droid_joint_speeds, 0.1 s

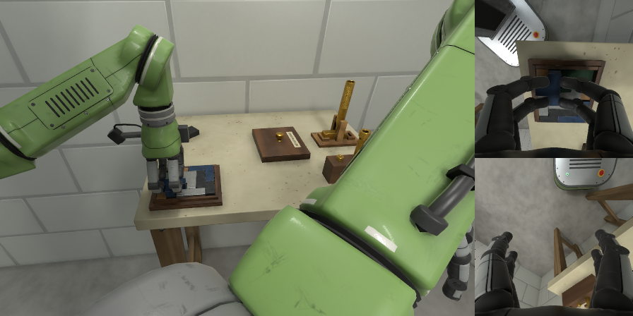R joints 7 -39 77 79 108 162 11, 393 -236 106, 0 0 -100, 0 100 0, 126, tips 18 -74 147, 18 74 147, -18 74 147, -18 -74 147. L joints -12 -44 55 99 124 143 2, 324 145 32, 0 0 -100, 69 73 0, 13, tips 18 15 130, 18 -14 130, -18 -14 131, -18 15 131. Torso joints 683. Base. Camera 112 -220 383, 62 53 -58, 65 -76 0

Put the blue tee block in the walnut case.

[0.00, 0.00, 0.00, 0.00, 0.00, 0.00, 0.00, 0.00, 0.000, 0.000, 0.000, 0.000, 0.000, 0.000, 0.000, 0.000, 0.000, 0.000, 0.000, 0.000, -0.01, 0.07, -0.09, -0.02, 0.07, -0.09, 0.07, 1.00, 0.000, 0.000, 0.000, 0.000, 0.000, 0.000, 0.000, 0.000, 0.000, 0.000, 0.000, 0.000, 0.000, 0.000, 0.000, 0.00]
